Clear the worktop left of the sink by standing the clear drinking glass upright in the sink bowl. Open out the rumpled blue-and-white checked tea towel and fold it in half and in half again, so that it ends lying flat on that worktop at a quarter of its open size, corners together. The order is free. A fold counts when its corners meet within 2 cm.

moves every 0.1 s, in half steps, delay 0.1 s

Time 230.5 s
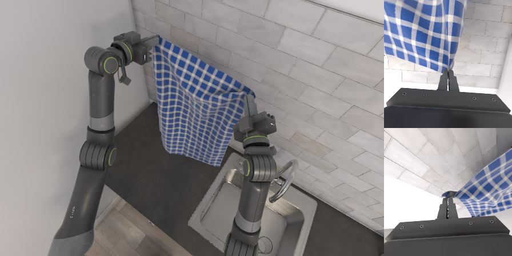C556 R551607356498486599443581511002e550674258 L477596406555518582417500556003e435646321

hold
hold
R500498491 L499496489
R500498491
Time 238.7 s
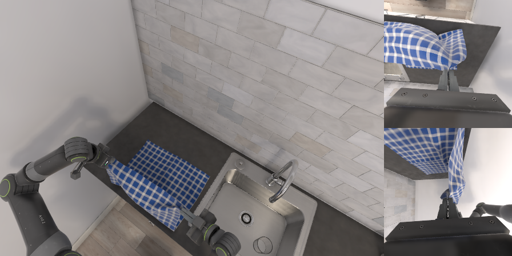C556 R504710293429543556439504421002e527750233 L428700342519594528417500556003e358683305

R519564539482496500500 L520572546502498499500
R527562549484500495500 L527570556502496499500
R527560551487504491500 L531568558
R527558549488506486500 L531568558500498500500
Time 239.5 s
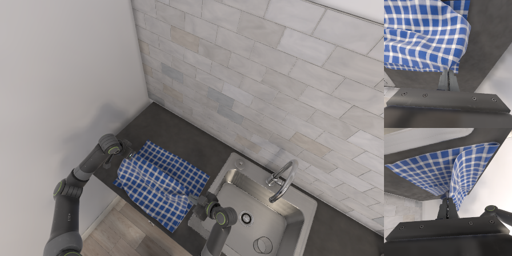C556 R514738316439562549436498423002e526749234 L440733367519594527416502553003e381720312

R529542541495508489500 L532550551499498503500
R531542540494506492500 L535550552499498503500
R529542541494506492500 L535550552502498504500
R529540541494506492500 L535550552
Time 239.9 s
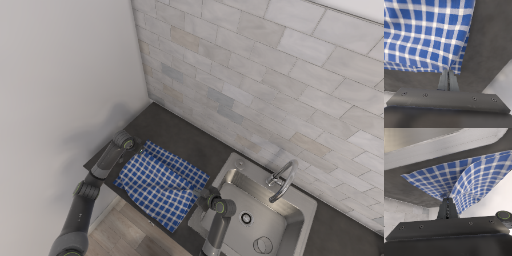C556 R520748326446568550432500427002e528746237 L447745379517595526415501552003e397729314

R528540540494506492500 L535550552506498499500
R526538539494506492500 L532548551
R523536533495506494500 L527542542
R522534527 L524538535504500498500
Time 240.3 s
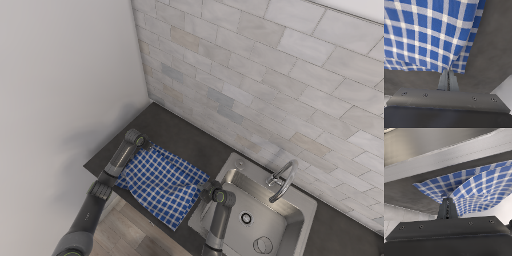C556 R526758336453574548429500430002e532741241 L454758390517595528414500552003e410731315

R520532522 L519534529
R515528517 L515530522
R508516507 L508516512
L503502501
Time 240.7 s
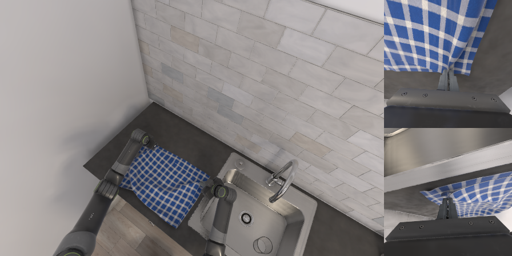C556 R530765341453574548428500430002e535736244 L458766397517594528414500552003e417731316

hold
hold
hold
hold
R502498499 L502496499
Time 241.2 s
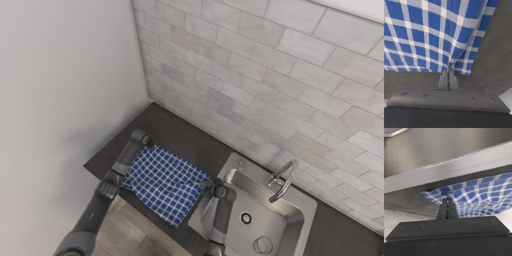C556 R530765341454574548428500430002e535736244 L458766397517594529414500552003e418731316

R503500501 L504496500
hold
hold
hold
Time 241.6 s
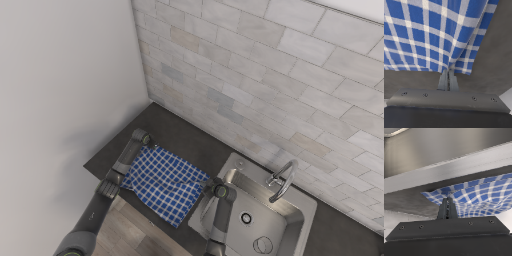C556 R530766342453574548428500430002e536735245 L459766397517594529414500552003e418730316

hold
hold
R496480487501500502500 L492472484
R494464478504498503500 L484446472
R490458476504498503500 L481436465
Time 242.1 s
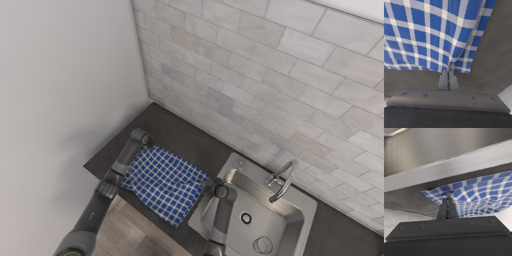C556 R530762340453573549429500430002e535737243 L457760395517594529414500552003e415730316

R490458476504498504500 L481438465
R493460477504498504500 L483440466500502500500
R496462478504498503500 L482440469
R493460477504498503500 L482440469
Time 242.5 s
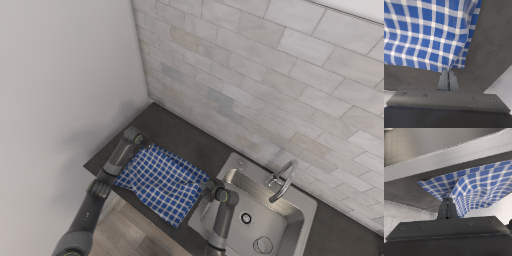C556 R528754336450571550429501429002e535739242 L454749388517594529415499552003e409729316

R490458476503498505500 L481438467
R489456472504498507500 L481438465501502497500
R488454470505496506500 L480440463503502496500
R487452469507496505500 L480442463504500496500
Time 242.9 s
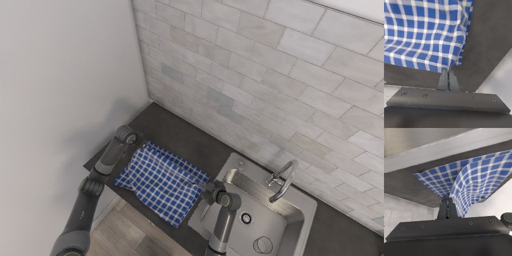C556 R526744330446567551431500428002e535741240 L449734380519593530415500553003e400724317

R486450467506496508500 L481442462506500495500
R485450465506496508500 L481442462504500496500
R485448465506496508500 L481444461503500496500
R483448466506496508500 L479444461
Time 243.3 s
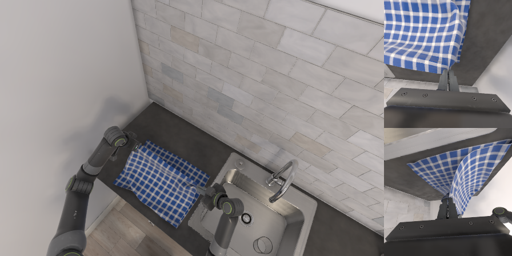C556 R522733323442561553433500426002e535743238 L444721373522591534415501553003e389718317

R488456470505496506500 L482450469
R502496495500500500500 L500492496498500501500
R517538521495502494500 L518538522496500502500
R524556535491504491500 L526558539496500504500
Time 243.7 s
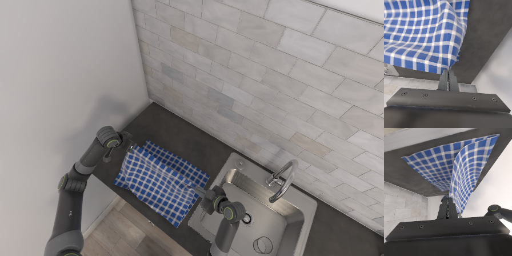C556 R521730321440560553434500425002e536743238 L443718370522592533415501553003e387714317

R527556536491506491500 L527558540495500507500
R523552529493506490500 L524556535496500506500
R519548524493506490500 L520554531497498504500
R515542522494508492500 L520552531
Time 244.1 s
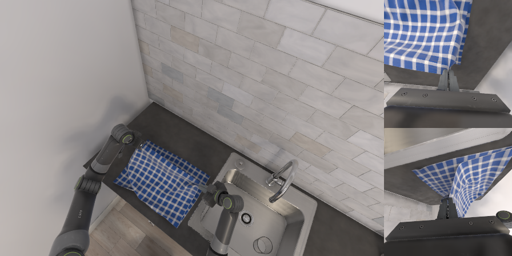C556 R527744330447568551431500428002e536741240 L449733381518594529415500553003e401723318

R515540522495508494500 L520552531
R517540521496506496500 L520554532
R516540519496506496500 L520554532
R516538519496506496500 L520552531501498502500
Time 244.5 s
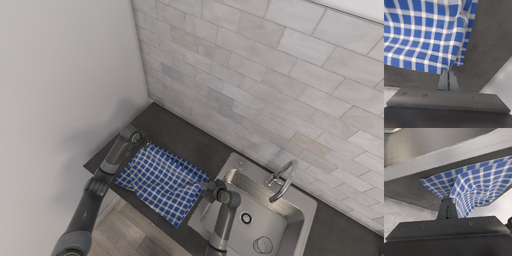C556 R530752335452572550428500431002e536739241 L453744388518594529415500552003e407727317

R515536517496506496500 L519550529
R512530512 L516544523
R509522509 L513536518502498499500
R508518507 L510532515
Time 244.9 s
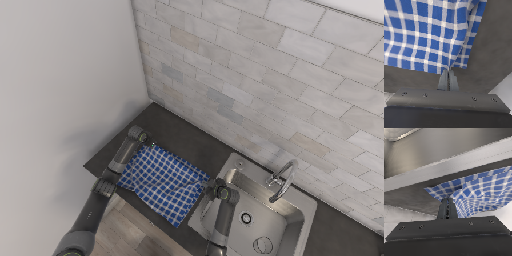C556 R533760339455574550426500433002e536737243 L457756394517594529414500552003e414728317

R507520505 L510532515
R507520505 L510534515
R507518505 L512532514
R505510502 L506516508
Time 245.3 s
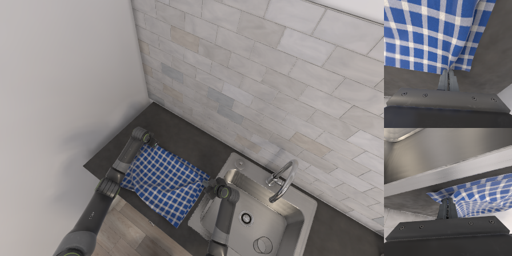C556 R534765342455574550426500433002e537735244 L460764398518594529414500551003e419728317

hold
L497496495
hold
hold
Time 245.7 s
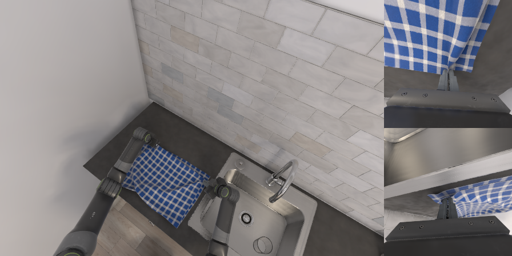C556 R534766342455574550426500433002e538735244 L460765399518594529414500551003e420728317

hold
R504508500499502498500 L504512503
R505516502499504498500 L506526508
R504518500 L503526505
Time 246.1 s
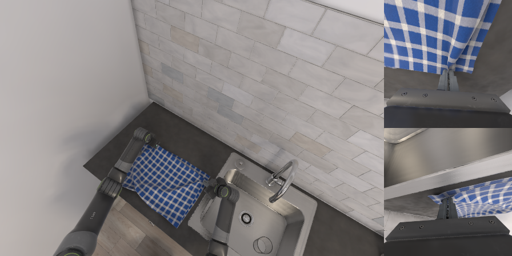C556 R535768343456575550425500434002e538734245 L461769401518594529414500551003e422728317

R503516496500502500511 L500518500500500500510
R502508495
L500500496
hold
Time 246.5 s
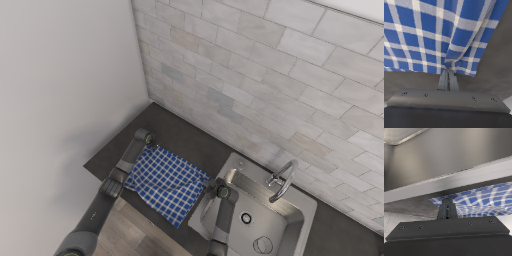C556 R535770343456574551425501434006e538734245 L461771401518594529414501551003e423728317

R499500498500500500500
hold
R498498496500500500514 L500500496500500500514
hold
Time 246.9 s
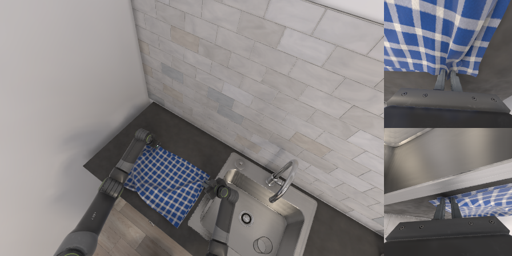C556 R535770343456574551424500435019e538734245 L461771401518594529414500551019e423728317

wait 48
R501498497500500500513 L498500496500500500513
R503498501 L494500501
R507498505500500500526 L490500503500500500526
R510498506 L488500504
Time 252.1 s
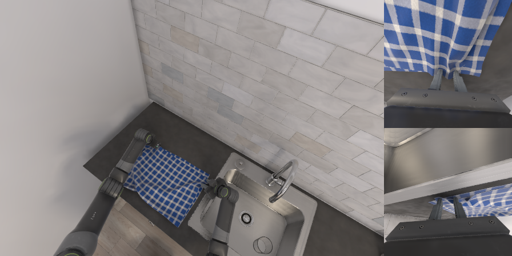C556 R536770344456574551424500435027e538733245 L460771401517594529414500551027e423727317

R511496508 L487500504
R508496507 L487500504
R508496507 L487500502
R508498507 L487500502
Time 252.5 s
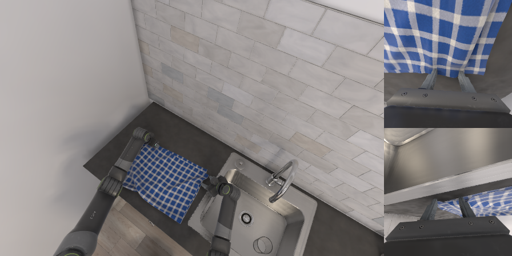C556 R538770346456575550424500434053e540729248 L458771403517594529414500551052e422726318

R507494505 L487498504
R505476502 L489480501
R503452496 L495456498
R500428487 L496426493
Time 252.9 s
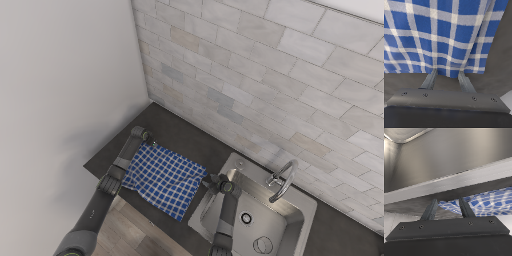C556 R540769349456575550424500435053e542724250 L455770405517594529414500551053e421725319

R499410476 L494406487
R498404474 L495402485
R497412477 L496412487
R499448485 L496448493
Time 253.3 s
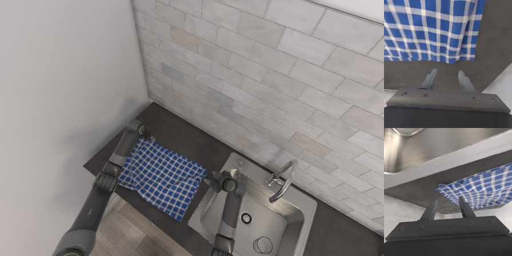C556 R540750346457575551424500435053e543726249 L454752403517594529414500551053e417720321

L498482496
hold
hold
hold
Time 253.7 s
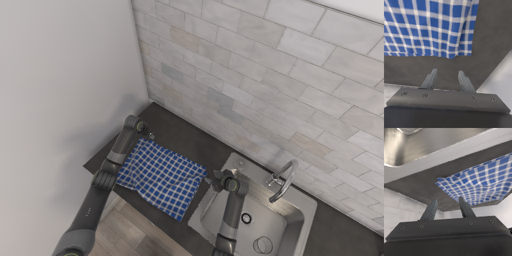C556 R540744344457575550424500435053e543725249 L453745403517594529414500551053e417718322

hold
R499498494 L501498493
R499498494 L501498493
hold
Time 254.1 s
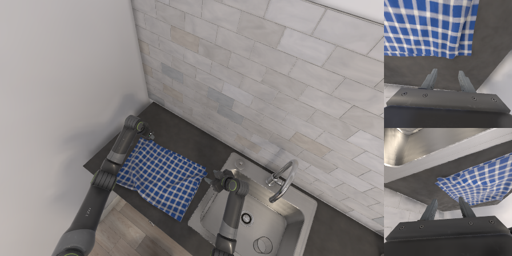C556 R540744344456575550424500435053e543725249 L453745403517594529414500551053e417718322

hold
R497496486493510508500 L515496486502506499500
R497492477483520515500 L531494478504510498500
R498492474479522517500 L537494475504510498500
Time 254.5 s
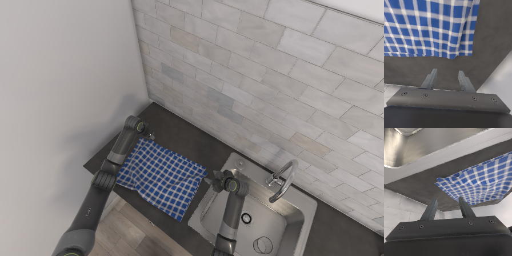C556 R539744343456575550422497437053e543726248 L455745402518594529415500553053e417719322

R500494473480522519500 L538494477503510496500
R498496474480524519500 L538496477503512496500
R498494474479524517500 L538496477504512498500
R497492475479522517500 L537496475504510498500
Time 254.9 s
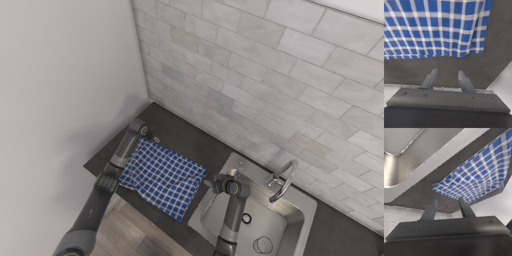C556 R539743338455576546414477454053e544728247 L463744397523593530420501560053e419722321

R498494474480522519500 L537494475503510496500
R498494474480524519500 L536492478503510496500
R497494472479524517500 L538494477503512496500
R497494475481522516500 L538496477503512496500
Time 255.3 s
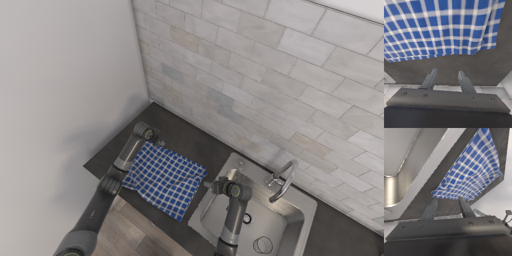C556 R539742333452577542412459475053e545730245 L471744393527592530425501566053e422725319

R497496475482522518500 L536496478504510498500
R497498475480522519500 L538496477504510498500
R495498476480522519500 L538496477503510496500
R493498477479522517500 L538498477503512496500
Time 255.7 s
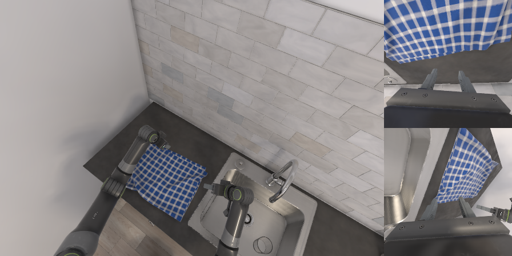C556 R538741328449577539416445498053e545732244 L480743388531590529431500572053e426727318

R493498477479522517500 L536500478503512496500
R493500477480524519500 L536500478503510496500
R493502477480524519500 L536500478504510498500
R491502478479522517500 L536502478504510498500
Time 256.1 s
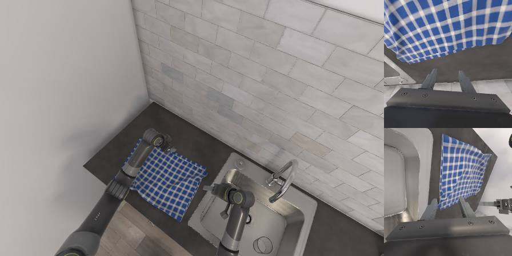C556 R536741324446575537426436522053e545734242 L488744384536589528437501578053e430729316

R491502478477520516500 L538502477503510496500
R489504478477520516500 L537504480501510497500
R489506478477520516500 L537506480501510497500
R488506479475518517500 L536506478502510495500
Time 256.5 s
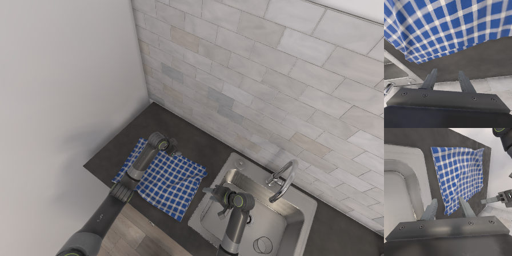C556 R534742320442574533440434545053e545736240 L496745380540588527444500583053e435731314

R488506481475518517500 L536506478502510495500
R488508481475518517500 L537508480503510496500
R486508480477518516500 L537510480503510496500
R486508480477520516500 L537510480503510496500
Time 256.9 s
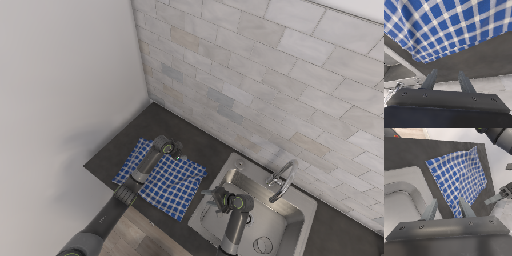C556 R532744316437573527457438565053e544738239 L505747376544586525450501587053e439733311

R485508483475520517500 L537512480502510495500
R485510483475518517500 L537512480502510495500
R484514481475518517500 L535512481501510497500
R484512481477518516500 L535512481501510497500
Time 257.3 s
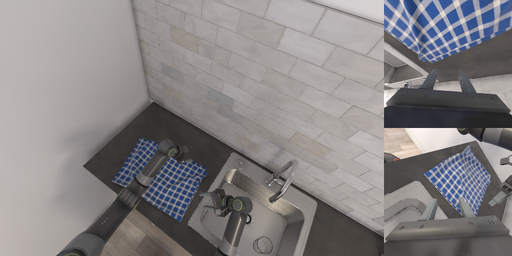C556 R529747312432569524475448582053e543741237 L513750372549584523457501590053e443735308

R485512483476518514500 L537510480502510495500
R483512484474518515500 L536512478502510495500
R482512482475520517500 L536512478503510496500
R484512481477520516500 L535512481503508496500
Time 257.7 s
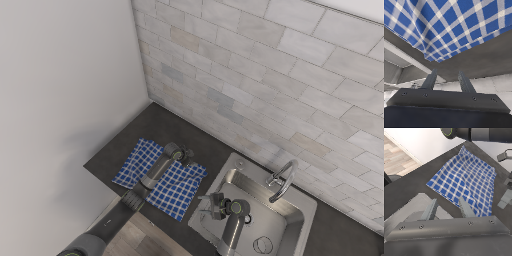C556 R525750309427565520493463593053e541744235 L521753369553582519465501593053e448736306

R485512483477518516500 L535512481503510496500
R483512484475518517500 L535510481503510496500
R482514482475520517500 L537510480502510495500
R482512482475520517500 L536512482502510495500
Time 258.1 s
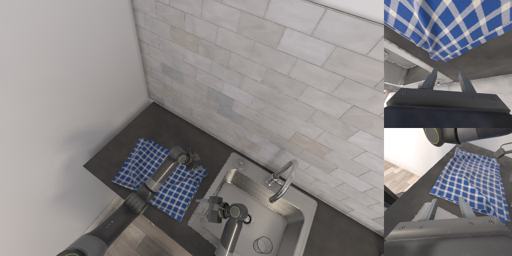C556 R522753306422560520511482598053e539748232 L529756365557581517472500596053e452736303

R483510484477518516500 L533512481503508496500
R490506489487510509500 L520506486501504497500
hold
hold
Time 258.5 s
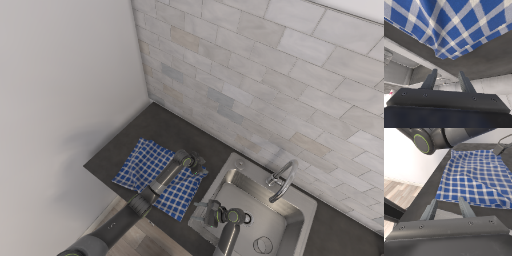C556 R519755303419555520524500597053e536752228 L536759362560579514477500597053e456736301

hold
hold
hold
R500500500 L498498501
hold
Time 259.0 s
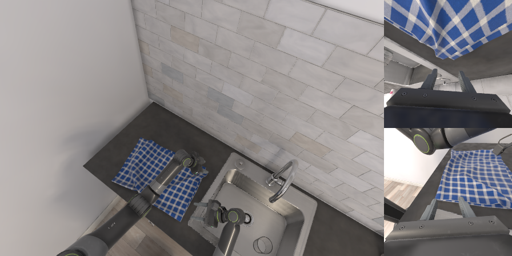C556 R518756303419555520524500597053e536752228 L536759362560579514477500597053e456736301

hold
hold
L504522503
L509544509
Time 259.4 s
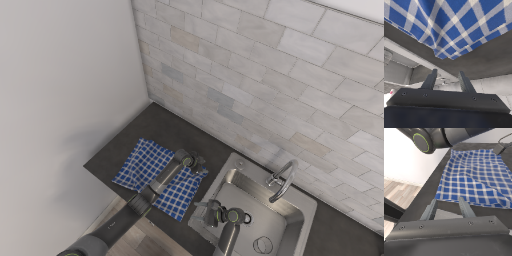C556 R519756303419555520524500597053e537751228 L536759362560579514477500597053e456736302

R499498498 L509546509
L507536505
L503528501
L499520498
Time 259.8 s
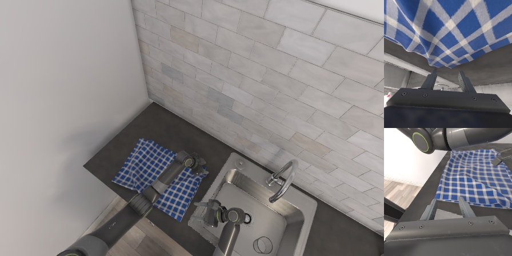C556 R519756304419555520524500597053e536751228 L538769365560579514477500597053e457735302

L498510496
L496506497
L498506505
L500506513
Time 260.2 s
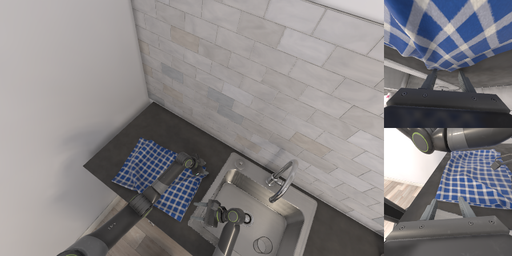C556 R518756303419555520524500597053e537751228 L538771365561578514477500597053e457734302

L498506519
L495506518
L493506517
L490506516
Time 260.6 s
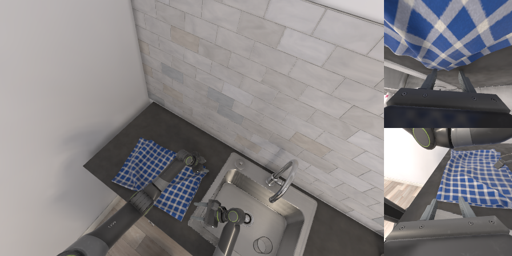C556 R519756303419555520524500597053e537751228 L539771369561578514477501597053e458730304

L486506518
L486506516
L488506508
L491504500
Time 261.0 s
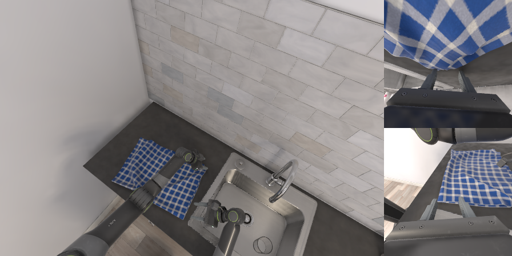C556 R519756303419555520524500597053e537751228 L537771373561578514477501597053e459727307

L494490496
L495474494
L497460486
L496456473
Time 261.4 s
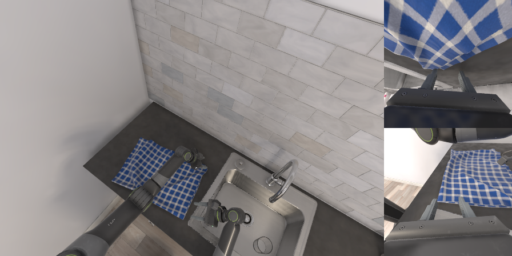C556 R519756304419555520524500597053e537751229 L536769373560579514477500597053e458727307

L497456466
L499460467
L500478478
L500492491
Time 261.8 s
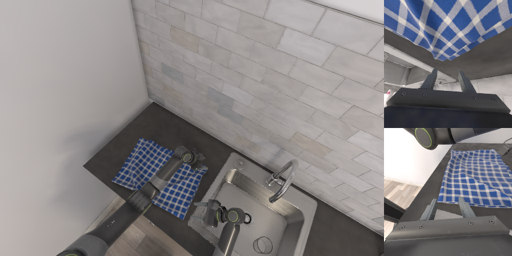C556 R518756303419555520524500597053e536751228 L536760367560579514477500597053e456732304

hold
hold
L460484513498490505500
L423470529497480508500
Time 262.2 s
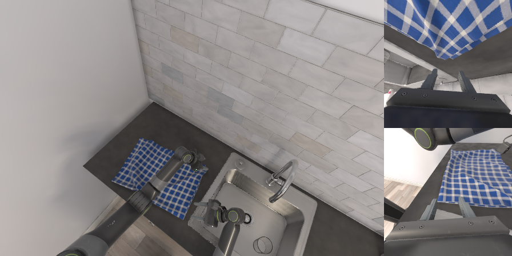C556 R519756304419555520524500597053e536751228 L536759366560579514477500597053e456732304

L410468535497476508500
L411468537495476509500
L413468536495476509500
L415470535495474509500
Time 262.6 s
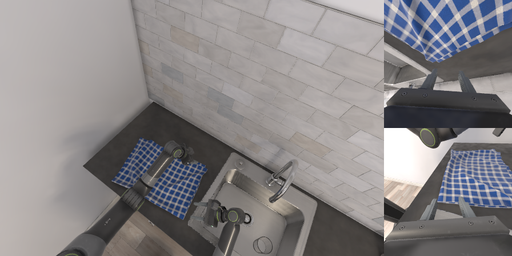C556 R518756303419555520524500597053e536751228 L515751375551583522459501591053e444733310

L413474536495474509500
L411478537496476511500
L411486537495476509500
L414494538495474507500
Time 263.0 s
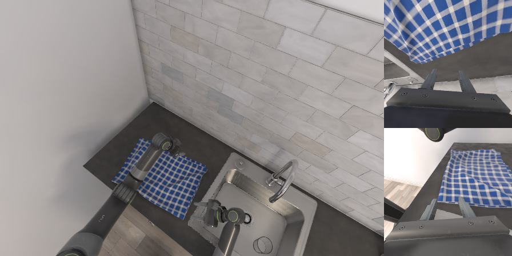C556 R518756303419555520524500597053e537751228 L498747383541587528444500583053e436730314

L416502537495474507500
L420506537495476507500
L420514537494476505500
L420518537494476505500
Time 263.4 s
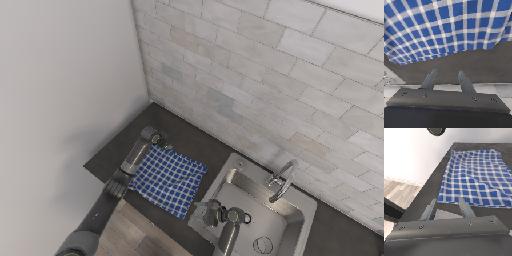C556 R518756304419555520524500597053e537751228 L479748392531590530429501570053e427727317

L420520537495478507500
L422520536496478506500
L422520536496476504500
L427518534496478504500
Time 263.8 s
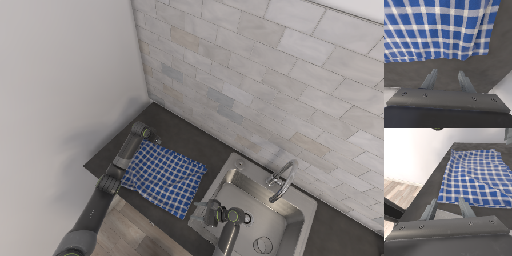C556 R518756304419555520524500597053e537751228 L461753401521593531417500556053e420723320

L456510519497486504500
L486502503
L500496496
hold
